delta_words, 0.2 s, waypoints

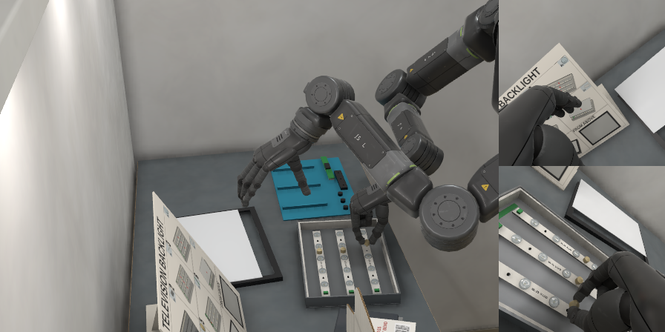R 207 985 1536, -4 100 0, -100 -4 0, 0, tips 17 36 124, 17 57 125, 7 45 63, -10 43 56, -22 42 51. L 11 773 1381, 0 100 0, 100 0 9, 96, tips 15 12 123, 21 -106 124, 4 -106 125, -13 -107 122, -28 -104 102. Base. Camera 1827, -2 46 89, 100 5 0

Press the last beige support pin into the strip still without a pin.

R right 0 tipaway 0 open 1t502516494i502484493m500500500r500500500l500500500 L right 0 tipaway 0 B500500500
